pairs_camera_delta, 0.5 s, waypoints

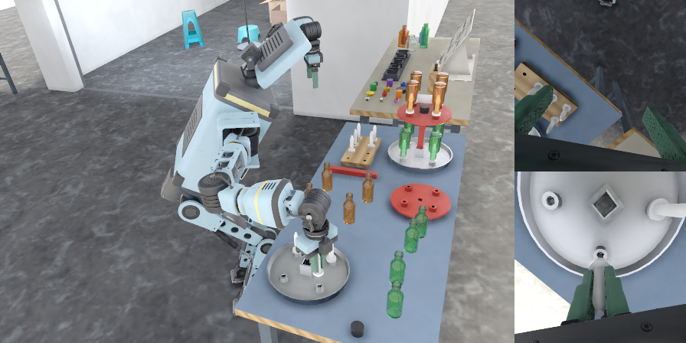R 169 261 1200, 12 83 54, 80 -40 45, 13. L 237 -391 1853, 11 83 54, -10 -53 84, 110. Base. Camera 995, -11 -83 -54

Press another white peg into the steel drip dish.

R: position x=+4 y=+14 z=+9 rotation rx=+0.2 ry=-0.1 rz=+0.1 grip=-13 | L: position x=+0 y=+0 z=+0 | base forward=+0 left=+0 turn_left=+0.0
